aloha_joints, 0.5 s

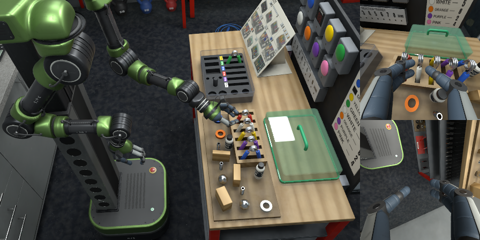R joints 3 -50 138 0 -108 0, 170 -226 957, 35 -2 -94, 94 -4 35, 40, tips 0 -29 145, 12 28 146, -12 28 146. L joints -37 3 92 6 -32 104, 597 -73 1010, 84 8 -54, 7 -100 -5, 21, tips 0 19 145, 12 -18 147, -12 -18 147. Torso joints 768. Base. Camera 390 -930 2077, -2 63 -78, 100 -4 -6
[-0.641, 0.058, 1.608, 0.096, -0.556, 1.817, 0.16, 0.000, 0.019, 0.145, 0.012, -0.018, 0.147, -0.012, -0.018, 0.147, 0.049, -0.871, 2.409, -0.001, -1.880, -0.003, 0.31, 0.000, -0.029, 0.145, 0.012, 0.028, 0.146, -0.012, 0.028, 0.146, 0.768, 0.000, 0.000, 0.000]

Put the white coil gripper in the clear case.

[-0.639, 0.060, 1.485, 0.125, -0.435, 1.784, 0.16, 0.000, 0.020, 0.145, 0.012, -0.018, 0.147, -0.012, -0.018, 0.147, 0.047, -0.871, 2.409, 0.000, -1.880, 0.000, 0.32, 0.000, -0.029, 0.145, 0.012, 0.028, 0.146, -0.012, 0.028, 0.146, 0.769, 0.000, 0.000, 0.000]
